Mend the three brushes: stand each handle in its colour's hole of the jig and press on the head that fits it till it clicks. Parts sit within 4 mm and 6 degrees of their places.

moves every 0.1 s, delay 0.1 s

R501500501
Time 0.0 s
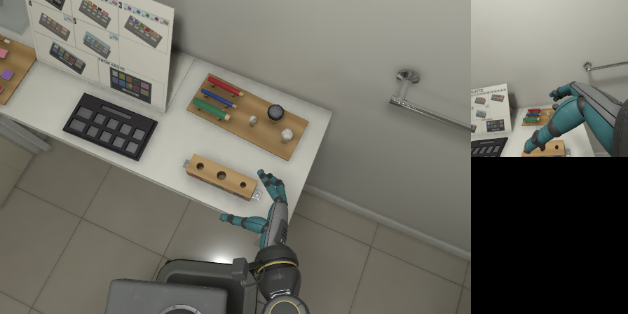C573 R505655280435553555565500576081t513490603i518589604m503590605e457635187

Rm500499500
Ri498500500m500484499
Ri496500500m500463488
R500500501i496500500m501452468
Ri497500500m502463463
Rm502482471
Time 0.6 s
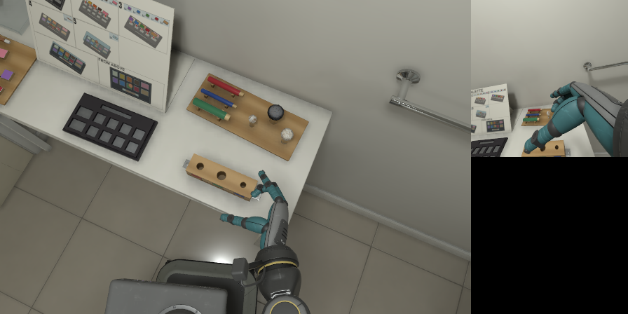C573 R505655280435553555565500576065t513490603i514589604m504546586e457635187

Rm501495487
Rm500498494
Rm500500496
R498500509497501499500t500506501i499495501
R494501522494502498500t500511501i499489501
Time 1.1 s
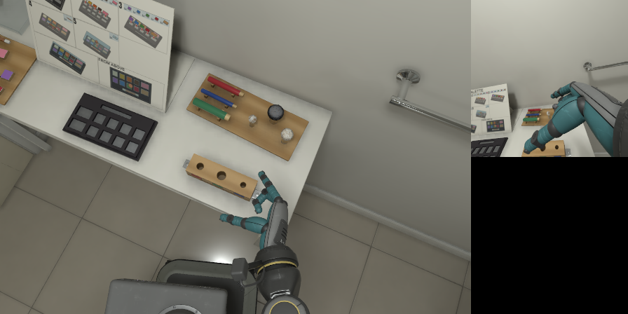C573 R505655280435553555565500576061t513490603i513589604m505536564e457635187

R487504539489503496500t500512501i500488501
R480507553486505494500t500513500i500487500
R473510561484506492500t500512500i500488500
R469513564484506491500t500512500i500488500
R467516564485505491500t500503500i500498500
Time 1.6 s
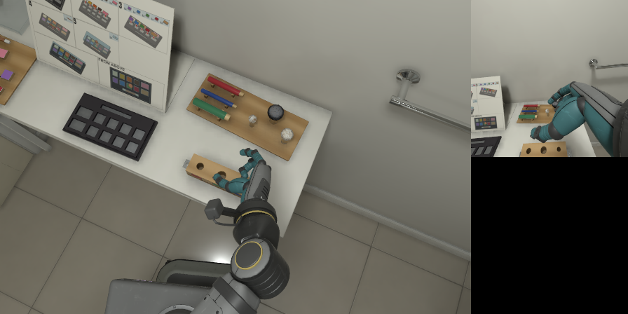C573 R498657297443567548569508572033t513507605i513570605m505537563e458633193

R468520563486504492500t500511499i501491499m500500498
R471523563488502493500t500501500i500497500m500500499
R476526564490500495500t500503500i500495500
R483530564493497496500t500501500m500500501
R489534563495494498500t501514497i501486497m500500499
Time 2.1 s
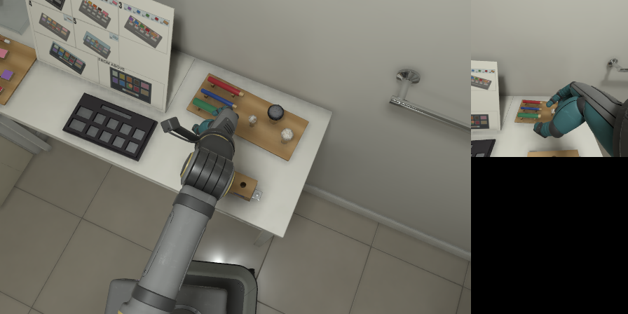C573 R486667322452580536573513567023t513514604i513562605m505537562e465630209

R495539561497491498500t500502500i500499500m500500501
R499544557499489498500t500506499i500494499m500499500
R502550553502488496500t499496501i499506501m500500501
R504555548506487495500
R505558540510486493500
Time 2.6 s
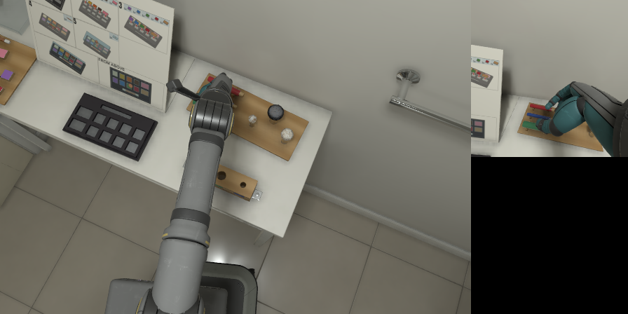C573 R483684346451583527563513576014t513520604i513558605m505536562e480634232

R505561531513486491500
R505562518515488490500
R504561505516490488500
R503553495515492490500
R502541490512495492500
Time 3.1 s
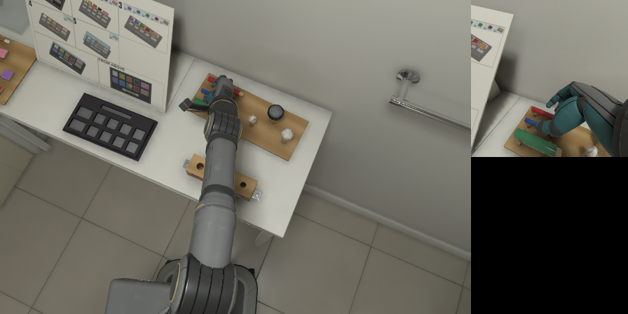C573 R484708356457583534549490587018t513518604i512561605m505537562e490642244

R502526491508497496500
R501514494
R501506497502499499500
R500502499
hold
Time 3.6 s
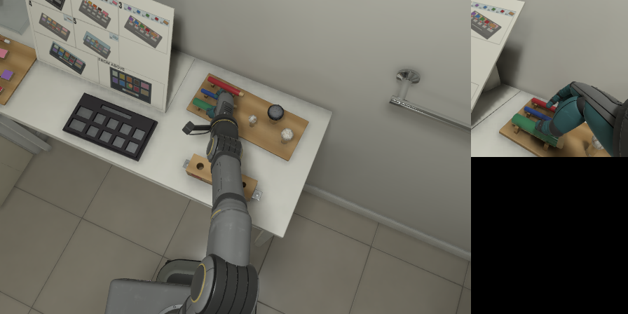C573 R485717353460582540545479587018t513518604i512561605m505537562e498646244

hold
hold
R499509500
R498519499500500501500
R497526499
R498526500
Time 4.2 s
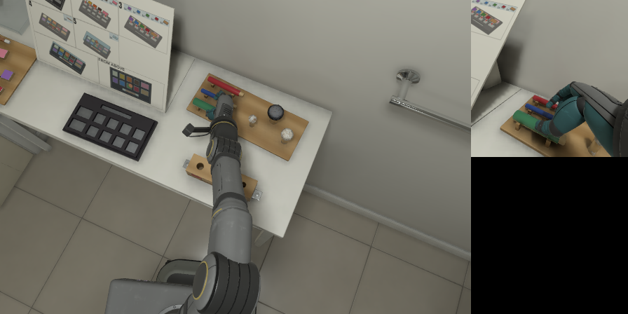C573 R484721353459582540545479587018t513518604i512561605m505537562e498646244

R500522502
R501518502
R502512502
hold
hold
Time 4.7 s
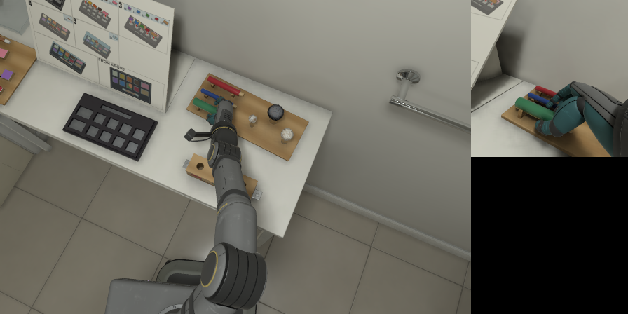C573 R484729354459582540545479587018t513518604i512561605m505537562e501651248

Rt500503500i500498500
Rt500505500i500496500
hold
Rt500504500i500496500
Rt500503500i500496500
Rt500503500
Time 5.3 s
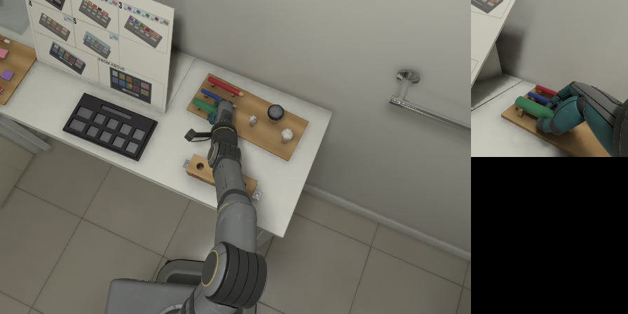C573 R484729354459582540545479587012t513523604i513557605m505537562e501651248

Rt500501500i500496500
Rt500502499i500498499
Rt500506498i501494498m500500498
Rt501510497i502491497m500500497
hold
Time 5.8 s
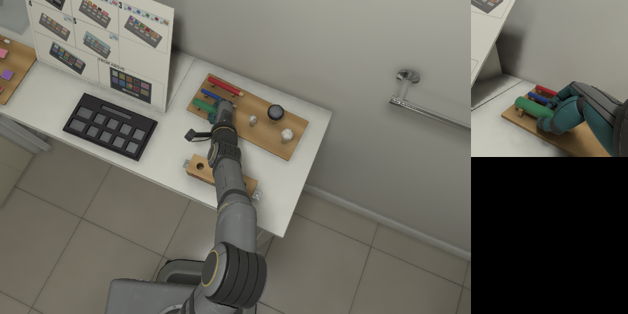C573 R484729354459582540545479587009t513524604i513555605m505537562e501651248

Rm500500497
Rm500500497
hold
Rm500500497
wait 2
R500489500m500500498
R500478500
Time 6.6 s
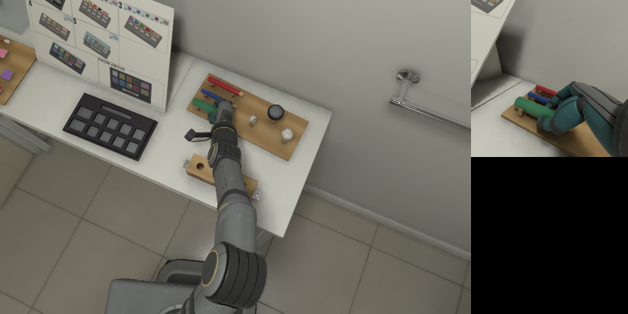C573 R484729354459582540545479587008t513525604i513554605m505537556e501651248

R502465501499500500500
R504456502499499500500m500501498
R508445503498499499500
R510436503497499498500
R510430499496500496500
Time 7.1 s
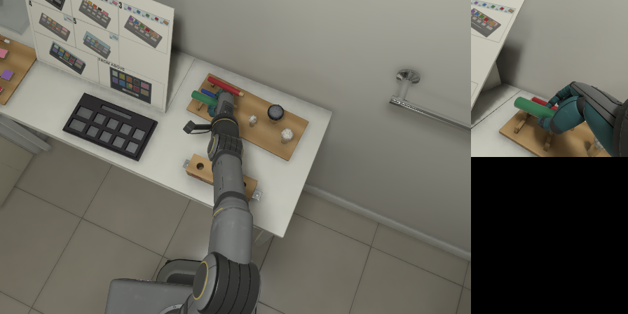C573 R485716354459582539544480588009t513525604i513554605m505538553e498646244

R508429494496500494500
R505429487497501492500e474478475
R502431480498501489500
R499433472499503486500
R496437466499504482500
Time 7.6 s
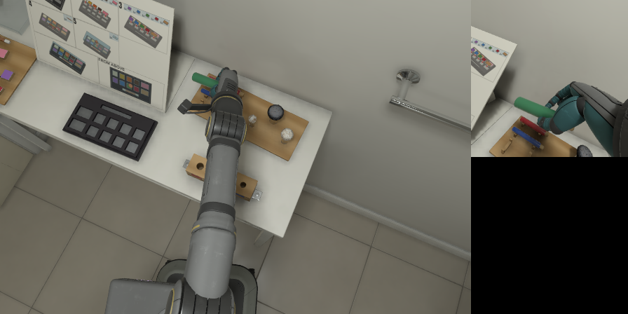C573 R489687351467587536543480588009t513525604i513554605m505538553e488637234

R493443460500506480500
R492450456500507478500
R492459455500507477500
R491469456500507476500
R492481460498506476500t502509498
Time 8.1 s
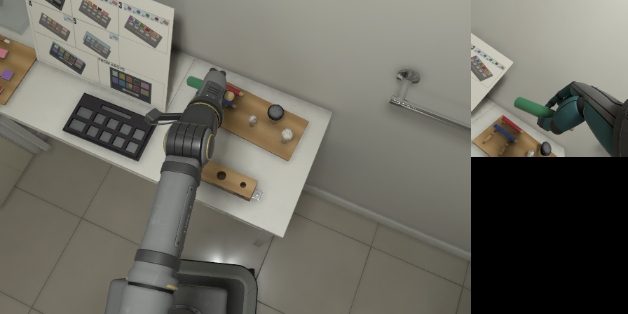C573 R487665335495592538542468585009t513525604i513554605m505538553e468630217

R493490463497505476500
R494500468494504476500e457511477
R495507472493504476500
R496514477490504477500
R498520481489504478500
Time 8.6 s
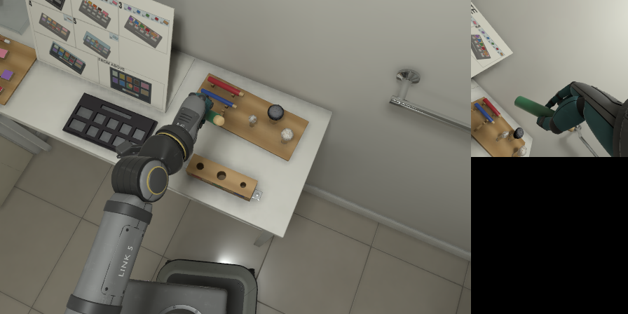C573 R486660320529590534535457583009t514525604i513554605m505538553e450633204

R500526485487503480500
R501531488485503481500
R502535491483503482500
R503538493482504483500
R504542495481503484500
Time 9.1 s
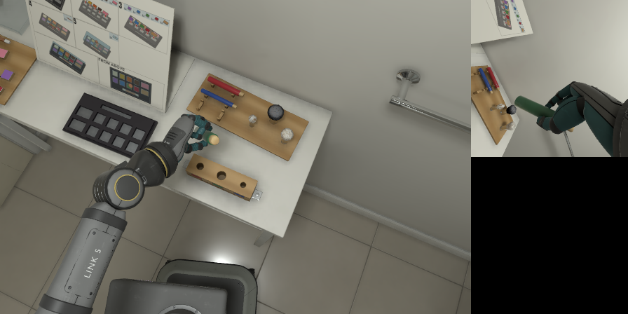C573 R486670312556581516527463589009t514525604i513554605m505538553e438638204

R504545496480503485500
R505548496480503486500
R506550495480503487500
R507553495480502488500
R508555494481502489500
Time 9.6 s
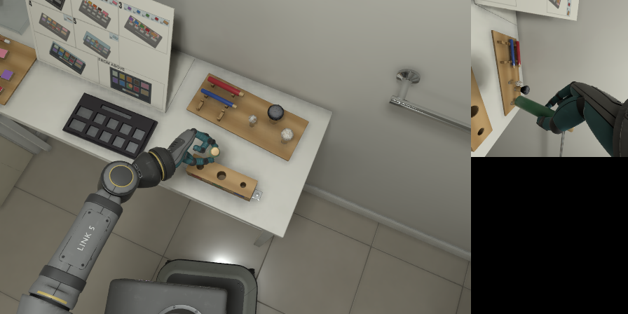C573 R488688309574567493525482595009t514525604i513554605m505538553e431642213

R507548495484502492500
R506538496489501495500
R503523498
R502512499
R501504500499500500500
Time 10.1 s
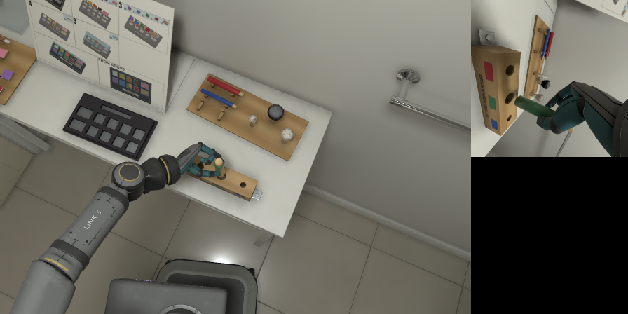C573 R491706307581555479526499597009t514525604i513554605m505538553e426648222

hold
hold
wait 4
R502499501
hold
hold
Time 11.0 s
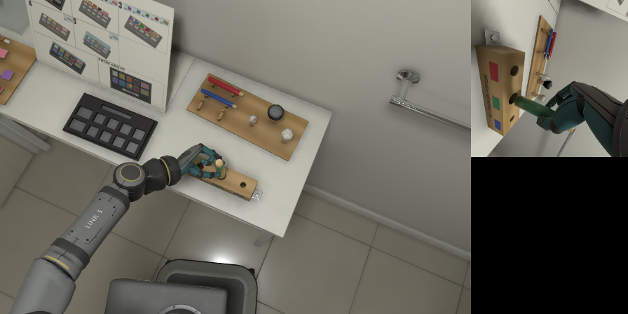C573 R491707307581555478526500597009t514525604i513554605m505538553e425648223

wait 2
R501505500
R501509500499500499500
R501513500
R501513501
R501513501
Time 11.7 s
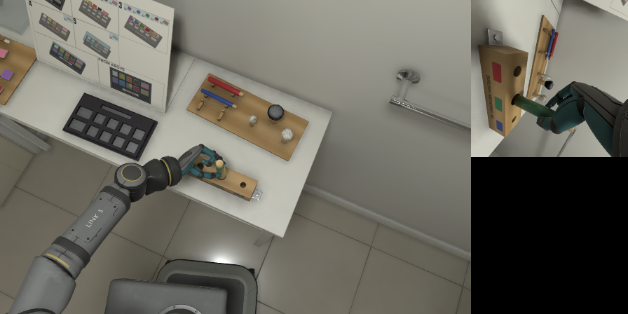C573 R491709307581554478526500597009t514525604i513554605m505538553e424649224

R501513500
R501516500
R501517500
R501519500
R501517500
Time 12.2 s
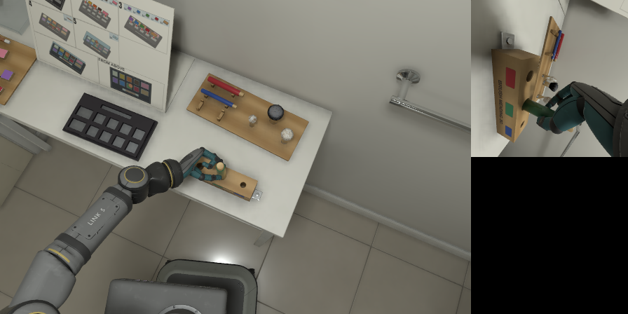C573 R491715307581554478526500597009t514525604i513554605m505538553e422653226

R501512500
hold
hold
hold
Rt500507498i500494498
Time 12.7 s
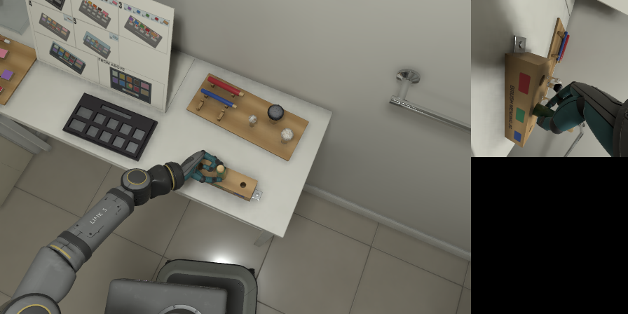C573 R491720307581554478526500597009t514525604i513554605m505538553e420656228

Rt500502500i500498500
Rt500499500i500501500
Rt500498500
Ri501502500
Rt500498500i500502500
Rt500497500i500503500
Rt501496500m500499502
Rt500496500i500502500m500499506
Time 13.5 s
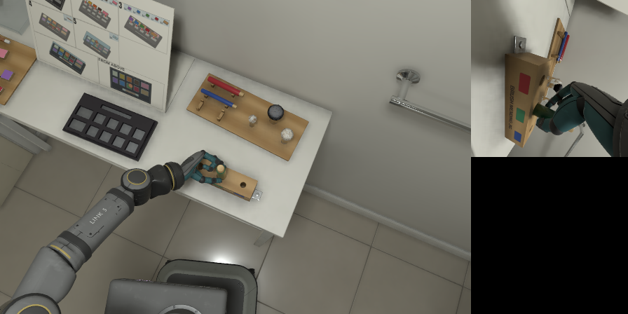C573 R491720307581554478526500597013t513522604i513558605m505538553e420656228

Ri500502500m500498506
Rm500499506
Rm500500505
hold
hold
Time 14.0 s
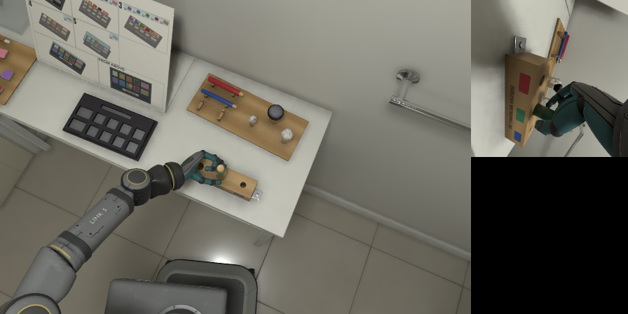C573 R491720307581554478526500597017t513518604i513561605m505536560e420656228

R492496503
R483492506
R474488508
R471485509501500500500t499502500i499499500
R468477508506499502500t499504500i499497500
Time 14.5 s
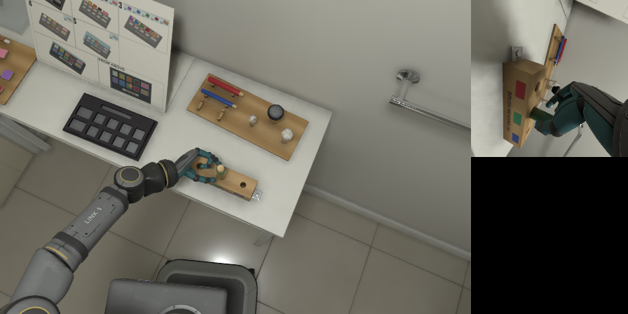C573 R487718308581554478526500597018t513518604i513561605m505536562e420655227

R466468506511498505500
R470461503516497508500t500500501i500500501
R476458501519497510500t501504500i501496500m500500499
R484458501520497511500t500501500i500499500m500500501e510486466
R489458501521498512500t500503499i500496499m499500500e511488469
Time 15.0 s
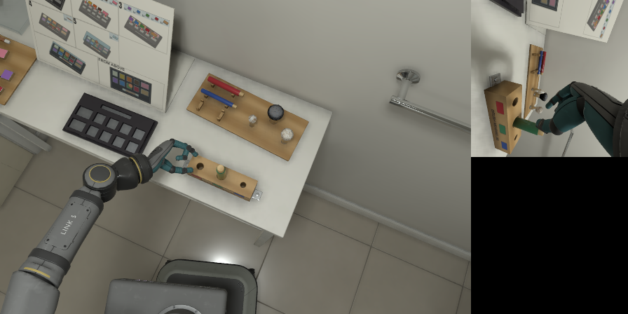C573 R473706310577562489524488596014t513521605i513559605m506536562e422650217

R494459503521498512500t500499500i500499500m500500501e511489472
R497460504520498513500e510492476
R499461507520498514500e510492480
R501463508519498515500e510492484
R504464511518498516500e512491489
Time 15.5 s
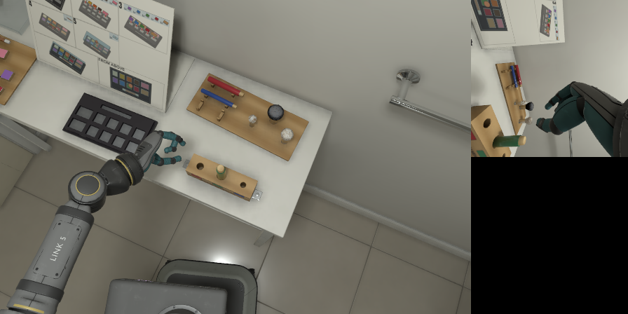C573 R469689312564576511525465590012t513522604i513556605m506536562e427646206

R506466513517498517500
R509469516516498519500
R511472518514498520500
R514476522512497521500
R517481525510497522500
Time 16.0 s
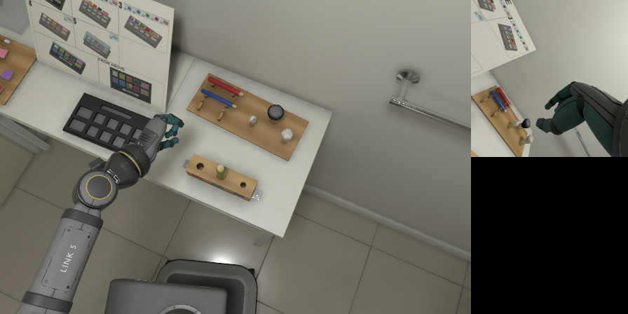C573 R471676318543585532534452581012t513522604i513556605m506536562e433641203

R519486528508496522500
R521492530505495523500
R523499531503494523500
R525506533501493524500
R525513534499492524500
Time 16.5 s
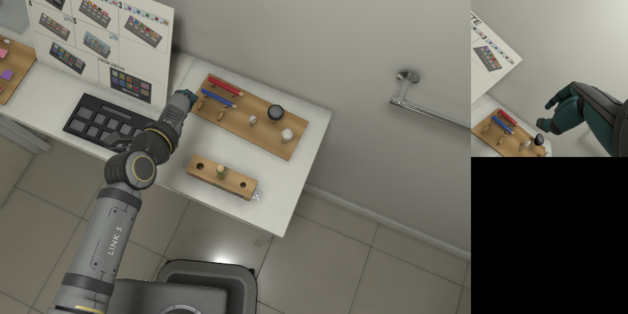C573 R476670330512590542544457579012t513522604i513556605m506536562e451632211

R525518534499492523500
R526525535499491523500
R526532535500492523500
R525543536500492523500
R522552536501494521500
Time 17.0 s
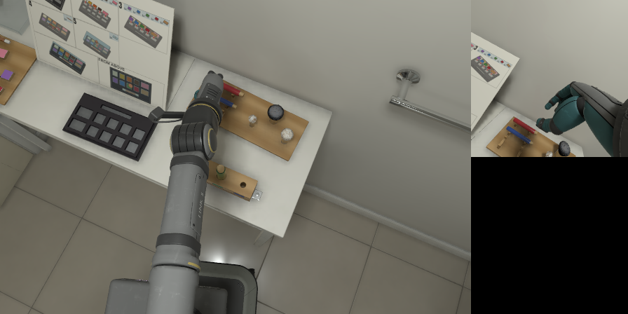C573 R485678344478589539546474585012t513522604i513556605m506536562e483632225

R515560535501495518500
R509565532502496515500
R502565527502497511500
R498563522502499508500
R496551516502500505500
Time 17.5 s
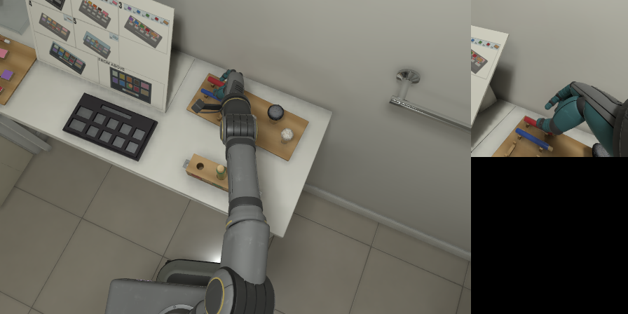C573 R490701358453580537545485588012t513522604i513556605m506536563e504648241

R497538511502500504500
R499522506
R500511502
hold
hold
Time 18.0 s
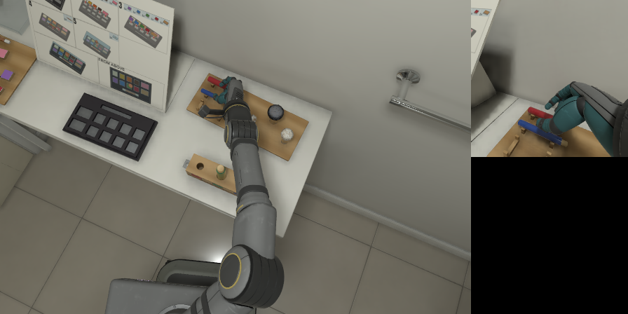C573 R489717362448577539545486588012t513522604i513556605m506536563e508657248

R500500500
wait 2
R500510500
R500521499
R500529499
R501529500499500499500
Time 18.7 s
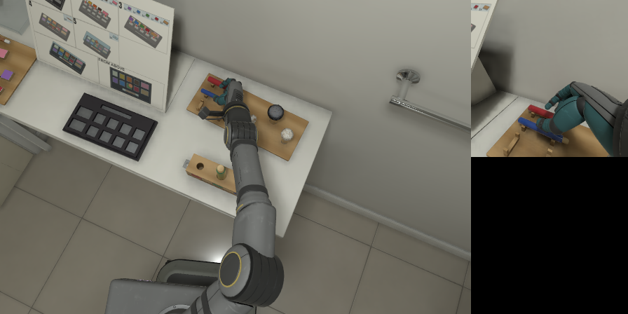C573 R489720362448577539545486588012t513522604i513556605m506536563e508658249

R501525501
R501521502
R501513501
R501507500
hold
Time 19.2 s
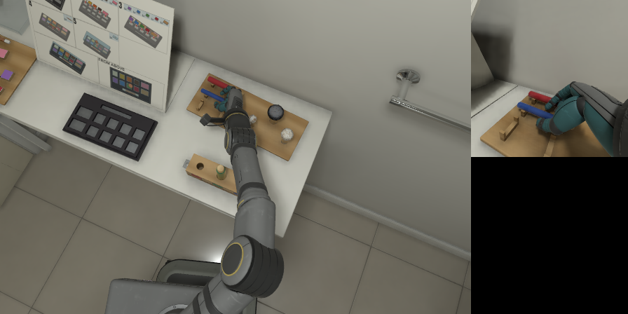C573 R489730363449577538545486588012t513522604i513556605m506536563e509662252

Rt500502500i500498500
Rt500505500i500496500
Ri500496500
Rt500504500i500495500
Rt500504500i500495500
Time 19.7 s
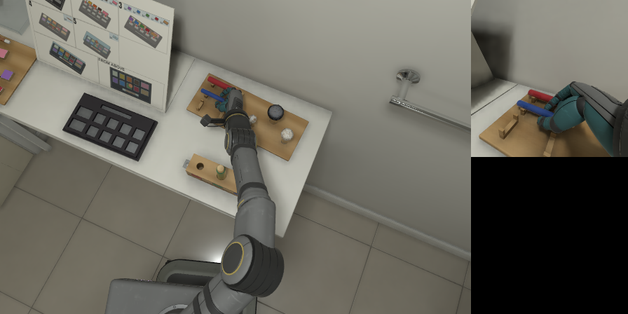C573 R489730362449577538545486588006t513526604i513553605m506536563e509662252

Rt500504500i501495500
Rt500502500i500498500
Rt500503499i501496499m500500499
Rt500507498i501492497m500500498
Rt501510497i502489496m500500497
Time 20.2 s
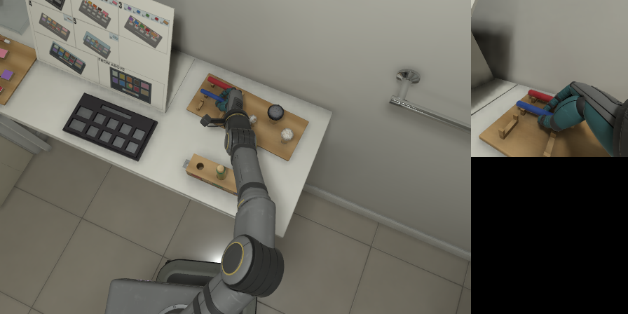C573 R489730362449577538545486588003t513528605i513550606m506536562e509662252

hold
Rt501512496i502489496m500500497
Rm500500497
hold
hold
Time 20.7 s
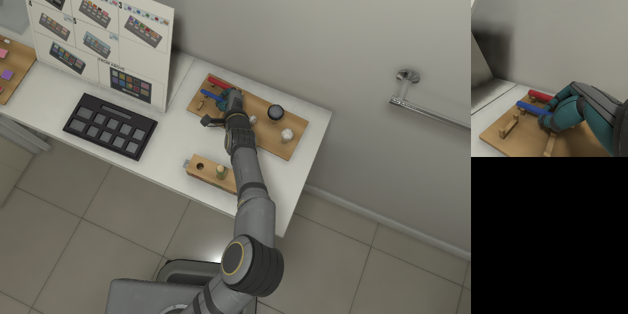C573 R489730362449577538545486588002t513529604i514549605m506537558e509662252

R500490500t501511497m500500497
R500479500
R499469498502500499500
R498466495504500497500m500500498
R497467491508499493500
R497470487512497490500
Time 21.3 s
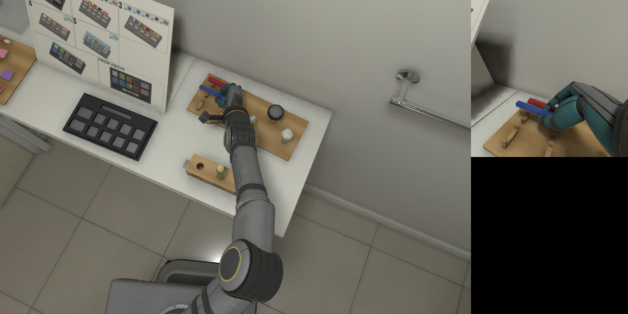C573 R489722362450577539545484588002t513529605i514549605m506537555e508658249

R498476482515495487500m500501499e490476481
R498480480516494485500e491478481
R498483478516493484500e490480482
R498485478516493483500
R500486477515492483500
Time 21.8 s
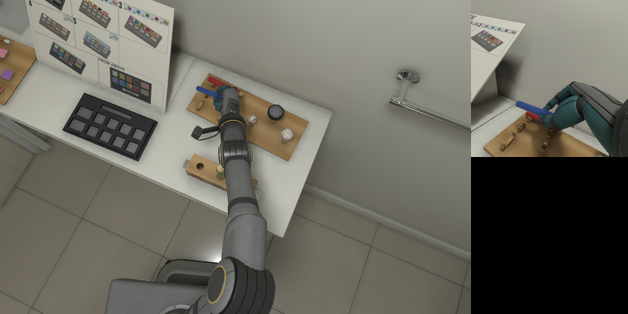C573 R488712356461576552535460585002t513529605i514549605m506538553e503648242

R501487477514492482500
R501488478513491482500
R501489478513491481500
R502490479512490481500
R502491479511490481500
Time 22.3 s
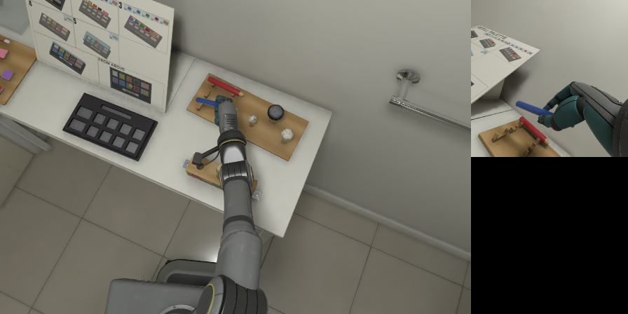C573 R489707347473572564512437577002t513529605i514549605m506538553e500642235

R503492480510489481500
R504494481510489480500
R505495481509488480500
R507496481509488480500
R508497481508488481500
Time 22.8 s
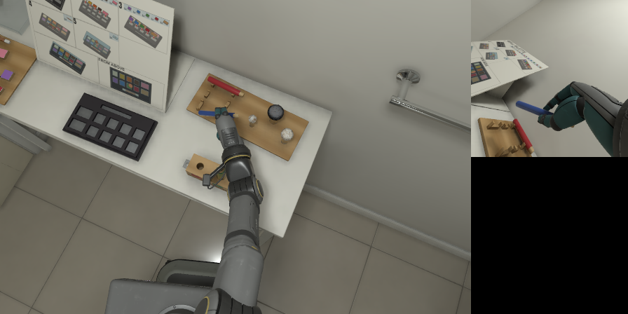C573 R491703338482568572482426565002t513529605i514549605m506538553e499639230

R509498481507488481500t502511496
R509498482506487480500
R510498482506487480500
R511498481505486480500
R512498481505486481500
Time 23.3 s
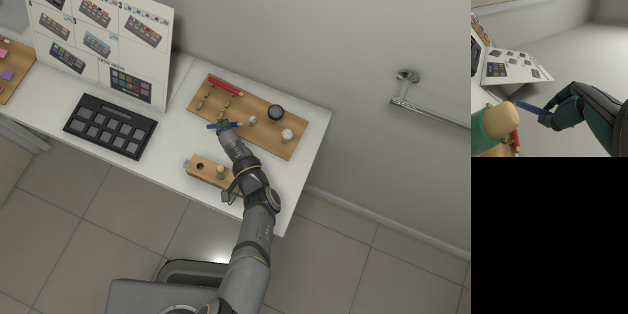C573 R494702331488564576451429551002t514529604i514549605m506538553e498638227

R512498480504486481500
R512498480504486481500
R512498479503485480500
R512498479503485480500
R511498478502485480500
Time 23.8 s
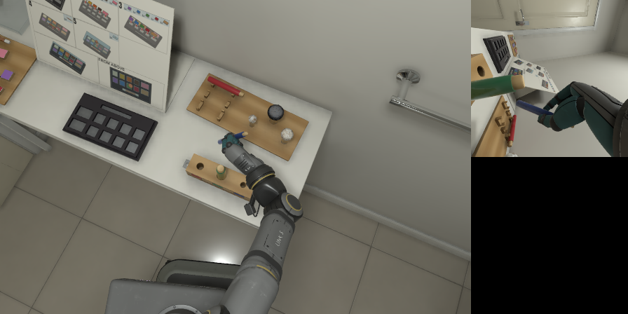C573 R499701322489561578425444534002t514529604i514549605m506538553e497637225

R511499477502485481500
R510500476501485481500
R509501475501485481500
R507502475501485481500
R506504475501484481500
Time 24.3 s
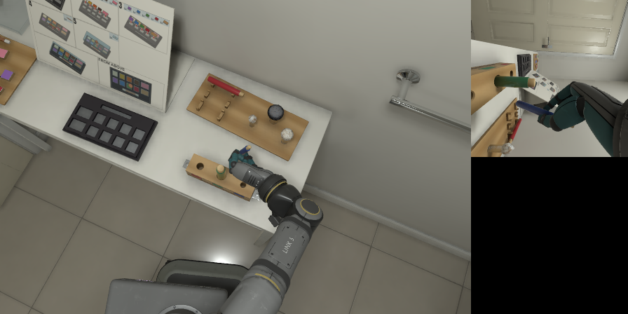C573 R504701313490561578407467514002t514529604i514549605m506538553e495636223

R504507475501484482500
R503511476501485483500
R502513480500488487500
R501514485500491490500
R501510491
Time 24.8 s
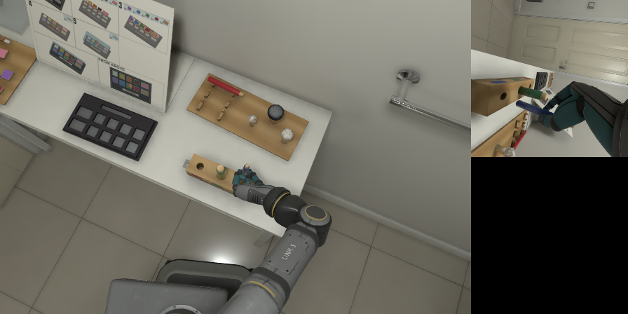C573 R506704303489562578401491493002t514529604i514549605m506538553e492634221

R500506496500497497500
hold
R500501500
hold
hold
hold
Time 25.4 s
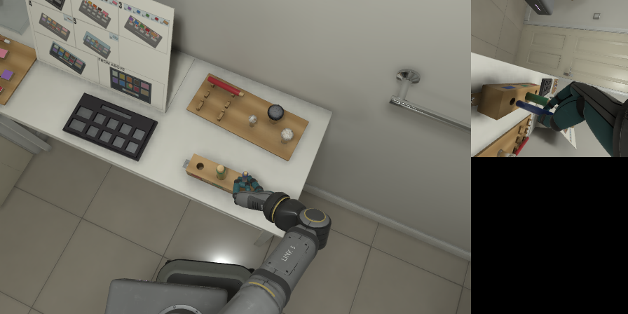C573 R506707300488563577401496488002t514529604i514549605m506538553e493634221

R499502501500500498500
R499505501500500496500
R498509500
R499512500500500497500
R500514500
R500514501
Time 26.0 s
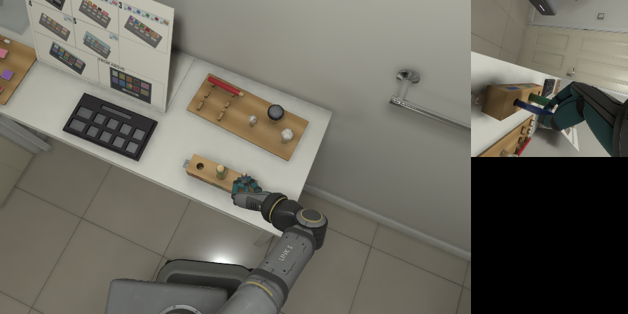C573 R506709300490563577401500488002t514529604i514549605m506538553e492634221

R500516501e512505500
R500518500
R500520500
R500519500
R500514501
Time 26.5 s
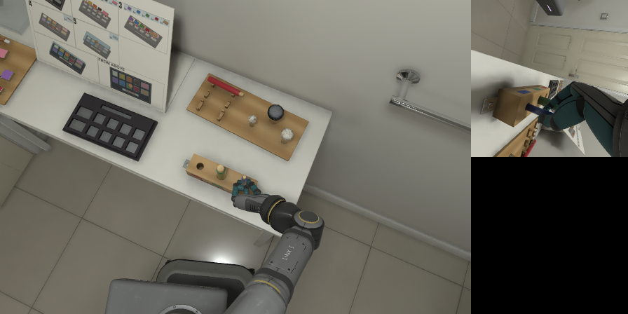C573 R506716300491563577401501487002t514529604i514549605m506538553e497636222

hold
hold
hold
Rt502508498i501492498
Rt500503499i500497499
Rt500499500i500501500
